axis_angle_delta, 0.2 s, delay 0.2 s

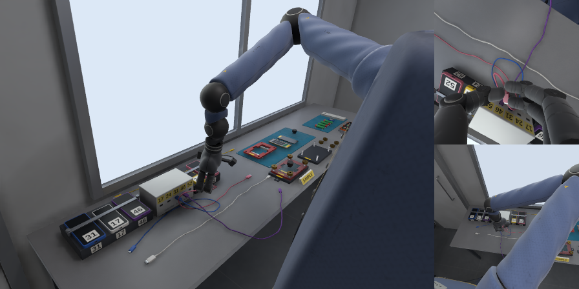R 619 -183 119, 19 -7 -98, -43 89 -15, 1, tips 0 -15 159, 15 5 160, -15 13 160. Base. Camera 39 439 707, 59 -68 -44, -74 -67 4

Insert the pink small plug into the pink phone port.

position: 1.8 -8.6 -0.1; rotation: -0.07 -0.11 -0.99 16.8; gripper: 0.0; thumb: 0.0 0.7 -0.4; index: 0.0 -0.4 -0.2; middle: 0.0 -0.5 -0.2
base: 0.0 0.0 0.0
